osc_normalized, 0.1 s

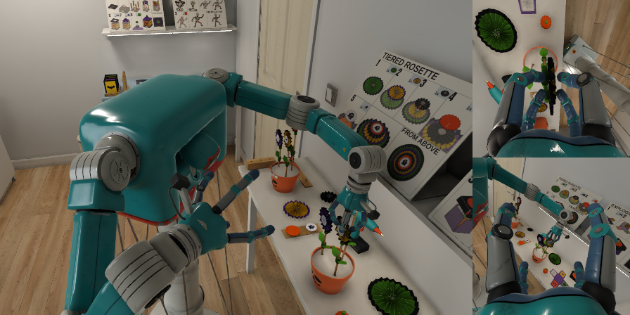R 351 -295 576, 25 96 -7, 89 -26 -37, 126, tips 0 -73 123, 72 0 123, 0 72 123, -72 0 123. L 544 38 306, -7 -6 -100, -17 -98 7, 29, tips 0 22 123, 21 0 123, 0 -21 123, -21 0 123. Base. Camera 518 -724 953, -32 79 -52, 93 38 1

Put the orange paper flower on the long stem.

[0.000, 0.000, 0.000, 0.000, 0.000, 0.000, -1.00, 0.000, 0.000, 0.000, 0.000, 0.000, 0.000, 0.000, 0.000, 0.000, 0.000, 0.000, 0.000, 0.000, 0.000, 0.081, 0.011, -0.006, 0.000, 0.46, 0.000, 0.000, 0.000, 0.000, 0.000, 0.000, 0.000, 0.000, 0.000, 0.000, 0.000, 0.000, 0.000, 0.000, 0.000]
